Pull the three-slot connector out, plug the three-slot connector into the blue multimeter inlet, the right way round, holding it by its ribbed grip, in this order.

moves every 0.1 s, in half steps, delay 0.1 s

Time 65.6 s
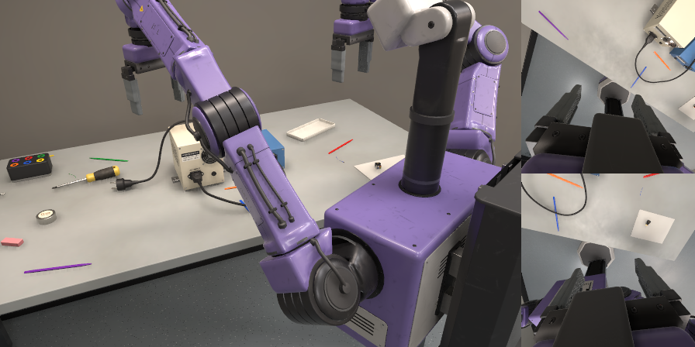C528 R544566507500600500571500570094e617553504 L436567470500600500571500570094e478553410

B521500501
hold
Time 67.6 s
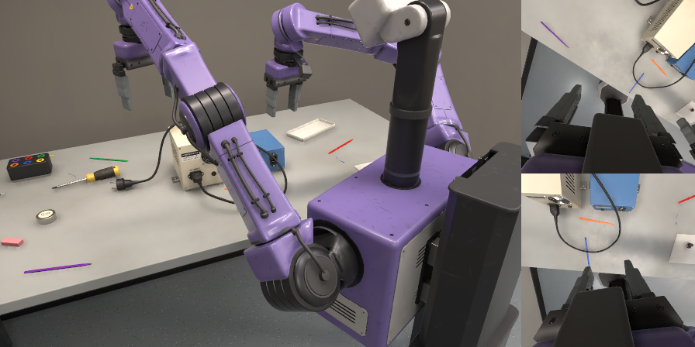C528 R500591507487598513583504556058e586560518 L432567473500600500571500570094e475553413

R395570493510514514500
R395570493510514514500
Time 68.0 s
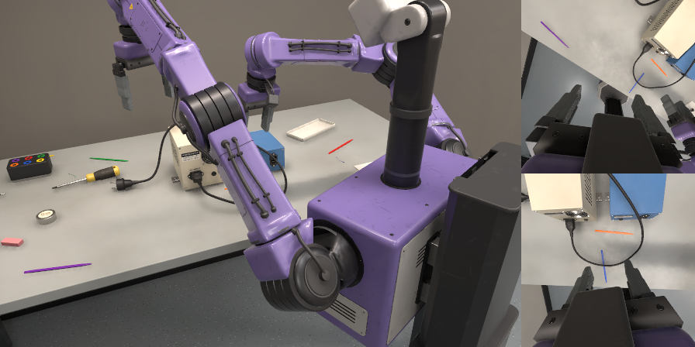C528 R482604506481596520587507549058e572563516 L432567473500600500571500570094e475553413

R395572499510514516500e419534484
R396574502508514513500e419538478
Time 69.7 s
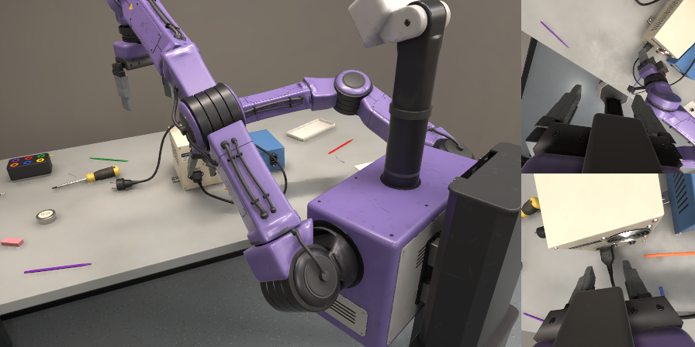C528 R447634513459586530589531533049e551580514 L432567473500600500571500570094e475553413

R484534516487500534500e534532543
R481534513488500530500e526538536
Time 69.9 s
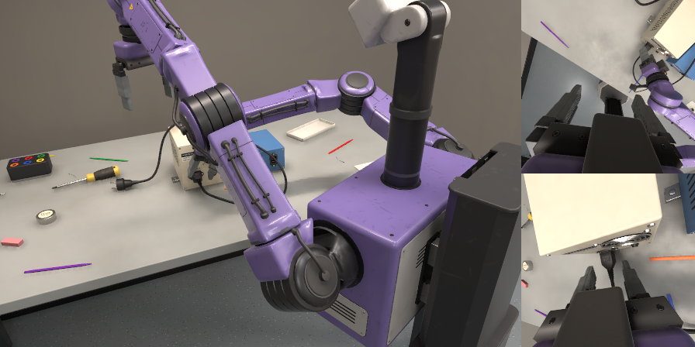C528 R445637514450583527585541532049e554582517 L432567473500600500571500570094e475553413

R481534513490500524500e515536526
R482528509
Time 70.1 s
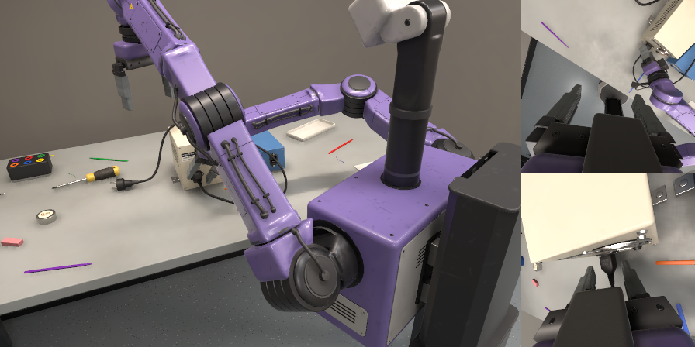C528 R443641515444579524582549530049e556586520 L432567473500600500571500570094e475553413

R487520508
R491512503
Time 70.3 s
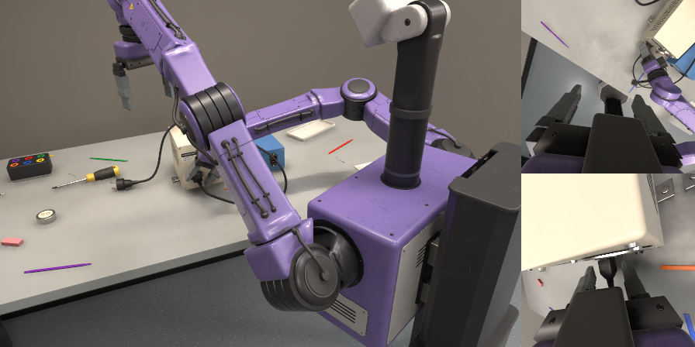C528 R442643516442578523581551530049e555587520 L432567473500600500571500570094e475553413

hold
hold
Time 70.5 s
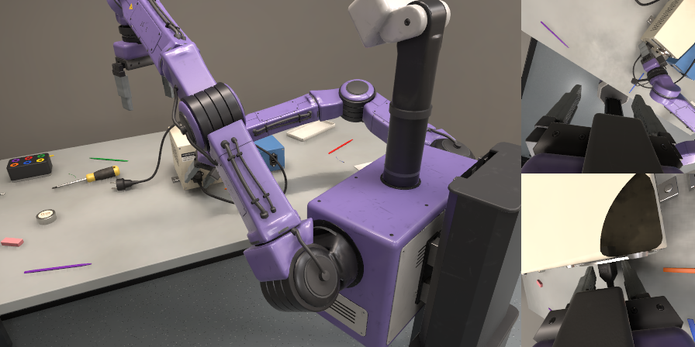C528 R441643516442578523581551530049e555588520 L432567473500600500571500570094e475553413

hold
R500500500499500502460
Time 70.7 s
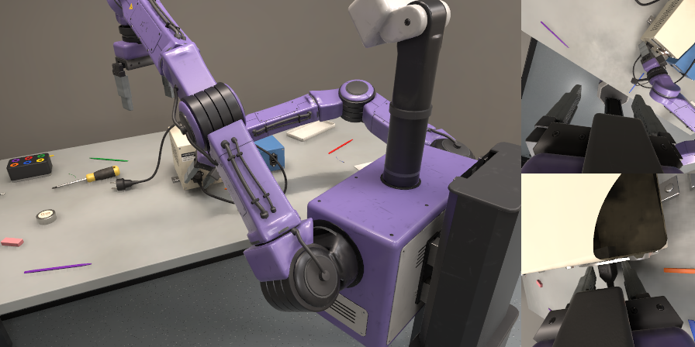C528 R442643516442578523581551530049e555588520 L432567473500600500571500570094e475553413

R500500500499500502460
R500500500500500500466
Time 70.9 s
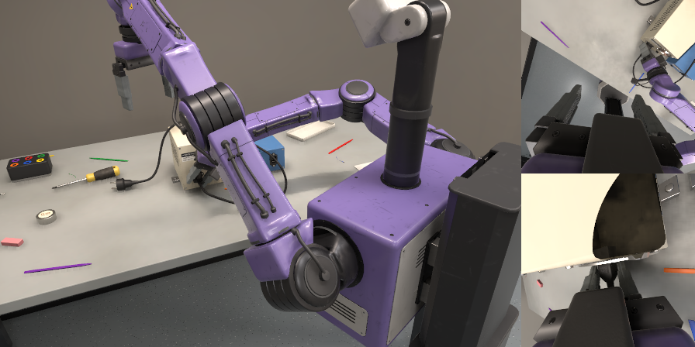C528 R442643516441578523580552530028e555588520 L432567473500600500571500570094e475553413

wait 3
R502500492
R505500485
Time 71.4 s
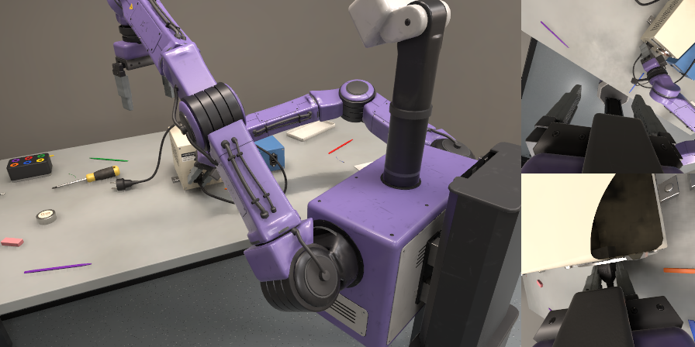C528 R442643516442578523580551530028e555588520 L432567473500600500571500570094e475553413

R510500476
R514500465
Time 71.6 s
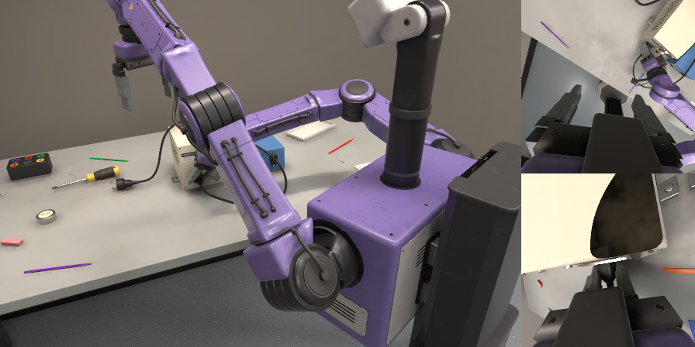C528 R442644516441577524580551530028e555587520 L432567473500600500571500570094e475553413

R519498456498498499500
R521498448
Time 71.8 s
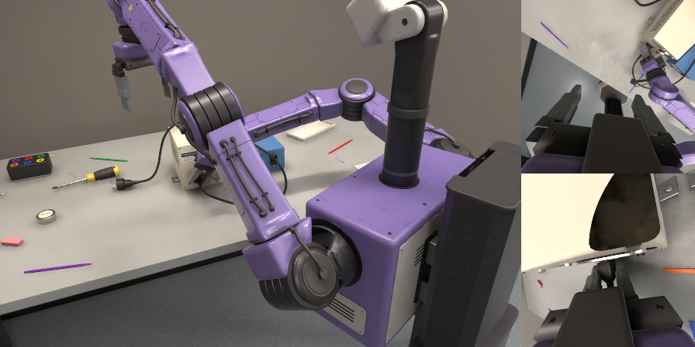C528 R442644515441577525580552530028e555586520 L432567474500600500571500570094e475553413

R516498457
R507500479
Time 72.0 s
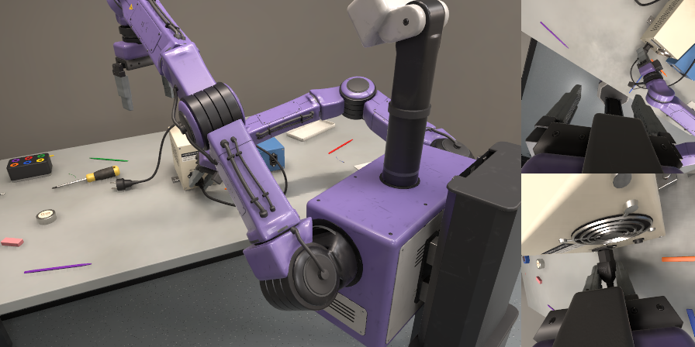C528 R444643510441577523580552531028e556585520 L433567473500600500571500570094e475553413

hold
hold
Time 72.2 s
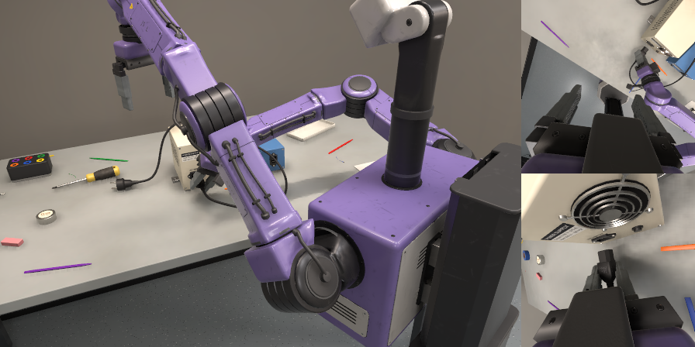C528 R445643508441578523580552531028e556584519 L432567473500600500571500570094e475553413

hold
hold
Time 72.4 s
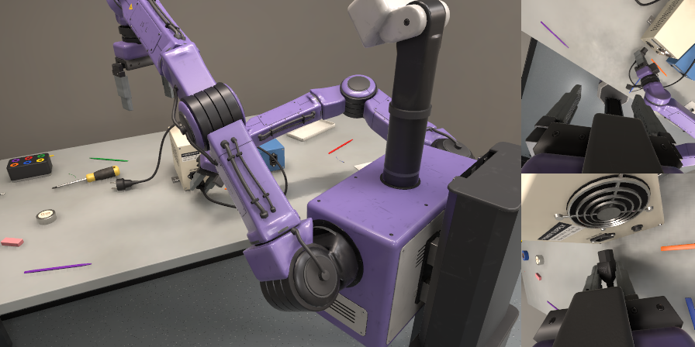C528 R445644508441578523580552530028e556584520 L432567473500600500571500570094e475553413

hold
R504484499503500491500e494494494
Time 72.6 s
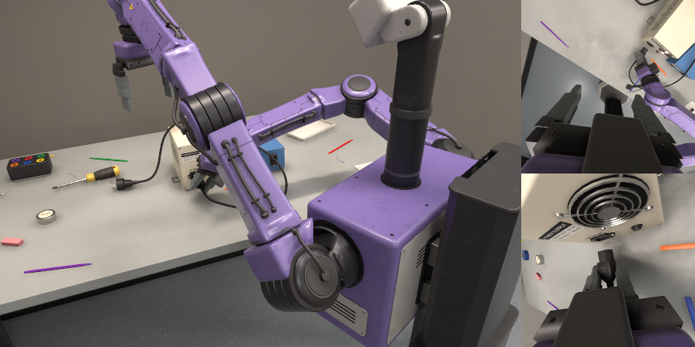C528 R445643508441578523580552531028e556584520 L432567473500600500571500570094e475553413

R511468499509500480500e485484482
R521450499513500466500
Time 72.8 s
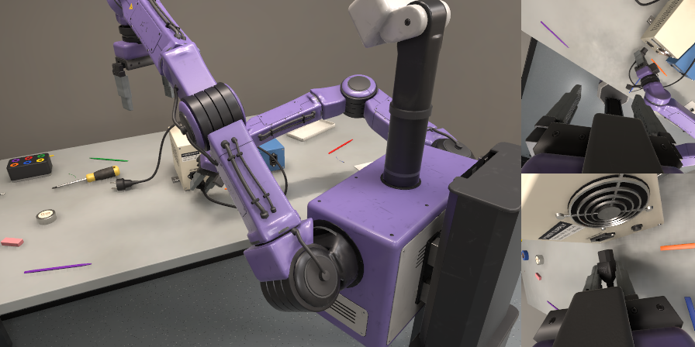C528 R445642508443579524581549531028e555583519 L432567473500600500571500570094e475553413

R532444498515500461500
R545444504516500457500
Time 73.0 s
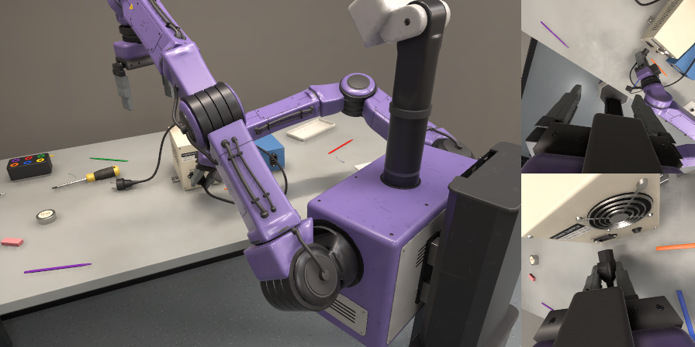C528 R447638508452583527586539533028e553580516 L432567473500600500571500570094e475553413

R556452510517500455500
R566466516517500455500e494466473
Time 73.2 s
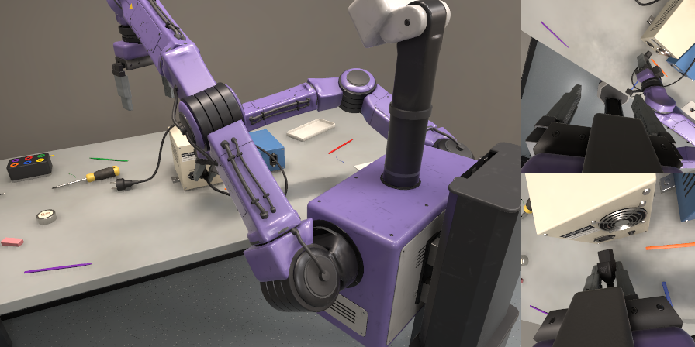C528 R451633508463587531590526535028e552576513 L432567473500600500571500570094e475553413

R574478518517502455500e498474480
R579490522519502456500
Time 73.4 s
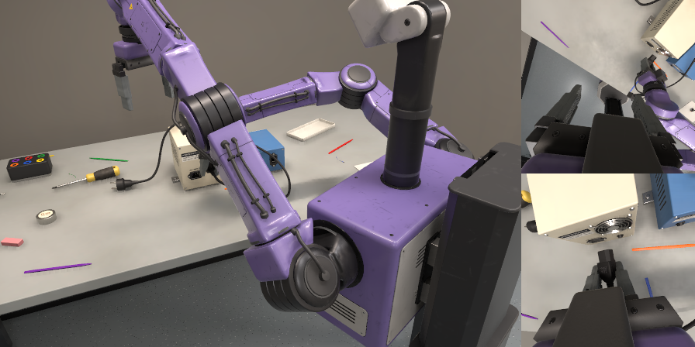C528 R457630509475590536593512536028e552573511 L432567473500600500571500570094e475553413

R579498524519502456500
R578506526519500456500
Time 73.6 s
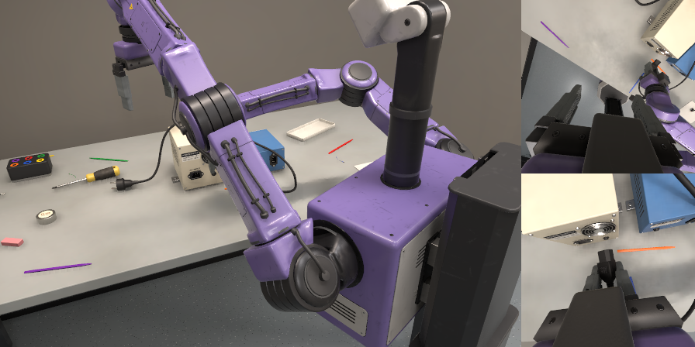C528 R464630511486590541593498536028e552571510 L432567473500600500571500570094e475553413

R578510526517500455500e496486486
R577516528517500455500e494492487
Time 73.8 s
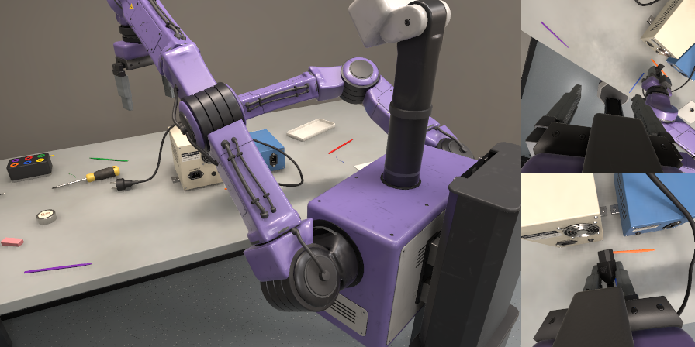C528 R471630513498589545592484535028e552569508 L432567473500600500571500570094e475553413

R575518529517502455500e492494487
R572520530517502455500e489494484
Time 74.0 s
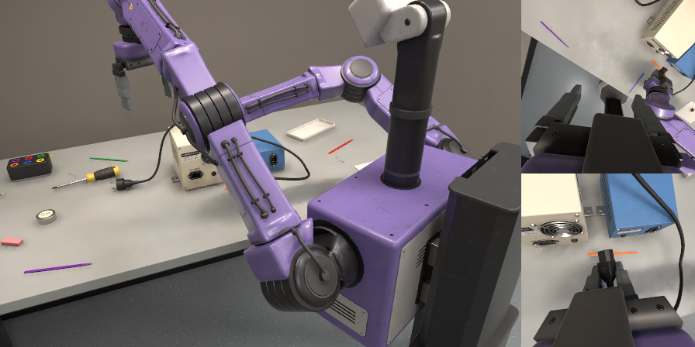C528 R477632516510586550589470534028e552569507 L432567473500600500571500570094e475553413

R570520529517502455500e487496483
R570522529519500456500e487498483
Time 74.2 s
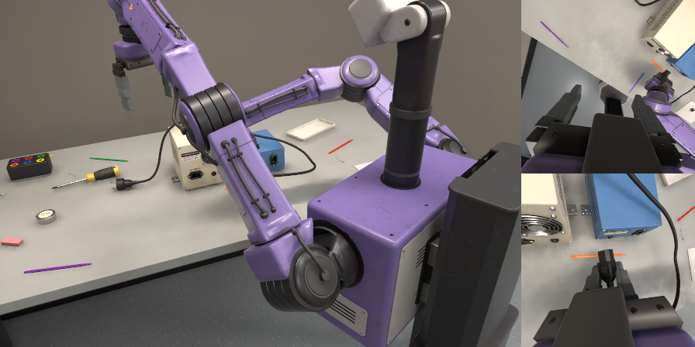C528 R484633518521582554584457532028e551568506 L432567473500600500571500570094e475553413

R570524531519500456500e484500484
R567526533519500456500e482504484
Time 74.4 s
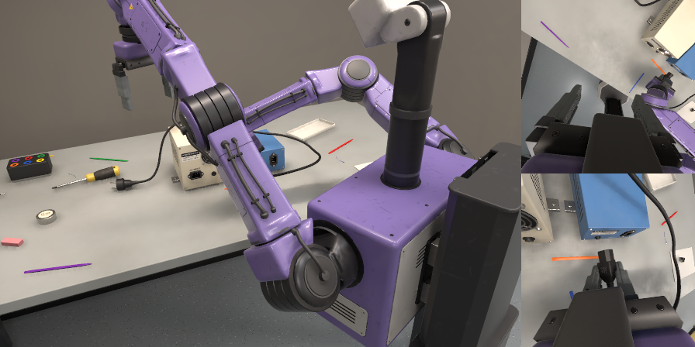C528 R490635521532575558577444530028e550568505 L432567473500600500571500570094e475554413

R565526534517502455500e478508484
R561526533517502455500e476514484
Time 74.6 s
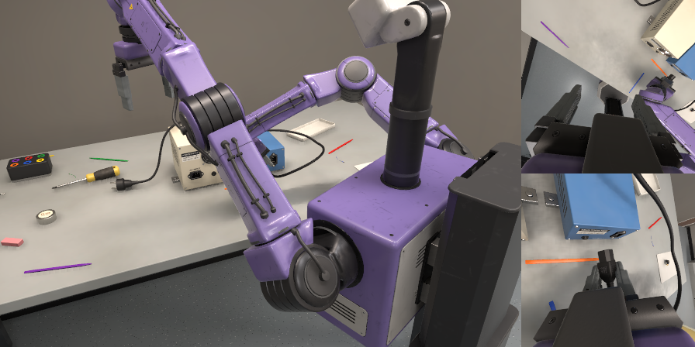C528 R496638524541567562569433526028e548569504 L432567473500600500571500570094e475553413

R556526533516500457500e477516486
R549526531513500466500e483516494
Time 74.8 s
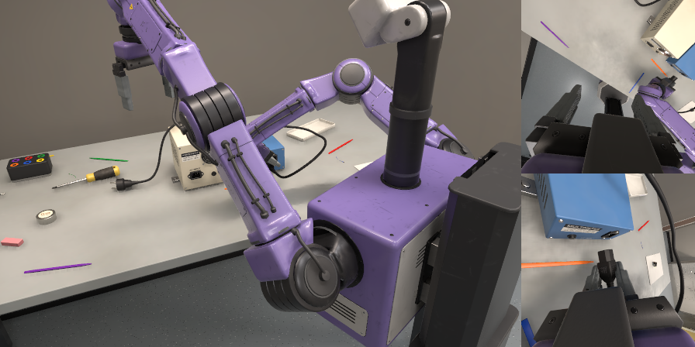C528 R501640527550557564559423523028e546570503 L432567473500600500571500570094e475553413

R537522527509500478500e491514501
R521514520
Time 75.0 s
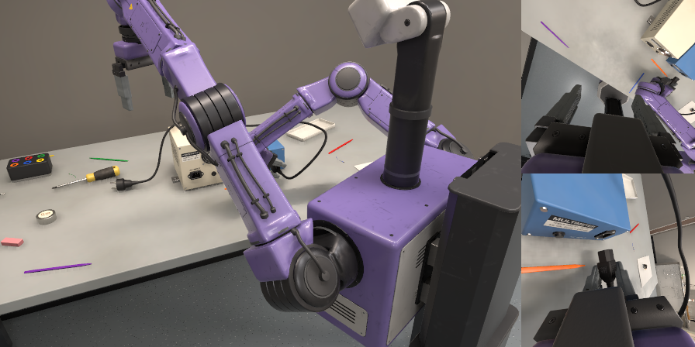C528 R505643529556549567551416520028e545571503 L432567473500600500571500570094e475553413

R508506515
R499500510
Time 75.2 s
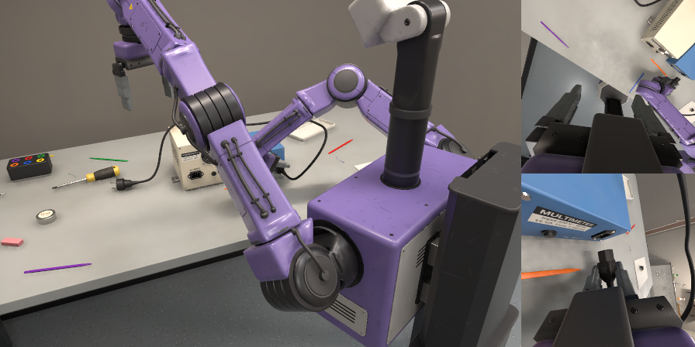C528 R507644531557547567549415518028e545572503 L432567473500600500571500570094e475553413

R498500508
hold
